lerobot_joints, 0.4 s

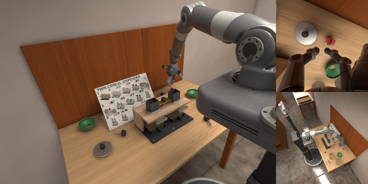R joints 18 72 -12 65 10 40 27, 725 -298 123, 17 -6 -98, 27 -96 11, 15, tips 0 -20 176, 30 125 157, 0 18 178, -30 124 157. Torso joints 920. Base. Camera -93 524 678, 76 -44 -48, -54 -84 -8
{"j1.pos": 17.7, "j2.pos": 71.9, "j3.pos": -11.9, "j4.pos": 65.3, "j5.pos": 10.4, "j6.pos": 39.7, "j7.pos": 27.0, "grip.pos": 10, "thumb_x.pos": 0.0, "thumb_y.pos": -20.1, "thumb_z.pos": 175.9, "index_x.pos": 30.3, "index_y.pos": 124.9, "index_z.pos": 156.7, "middle_x.pos": 0.0, "middle_y.pos": 17.9, "middle_z.pos": 178.4, "ring_x.pos": -30.3, "ring_y.pos": 124.4, "ring_z.pos": 157.4, "t1.pos": 920.3, "forward.pos": 0.0, "left.pos": 0.0, "turn_left.pos": 0.0}

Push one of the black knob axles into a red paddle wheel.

{"j1.pos": 19.7, "j2.pos": 83.3, "j3.pos": -16.8, "j4.pos": 47.9, "j5.pos": 14.4, "j6.pos": 45.2, "j7.pos": 41.3, "grip.pos": 10, "thumb_x.pos": 0.0, "thumb_y.pos": -19.9, "thumb_z.pos": 175.8, "index_x.pos": 30.3, "index_y.pos": 124.8, "index_z.pos": 156.8, "middle_x.pos": 0.0, "middle_y.pos": 18.0, "middle_z.pos": 178.3, "ring_x.pos": -30.3, "ring_y.pos": 123.5, "ring_z.pos": 157.5, "t1.pos": 920.3, "forward.pos": -0.1, "left.pos": 0.0, "turn_left.pos": 0.0}
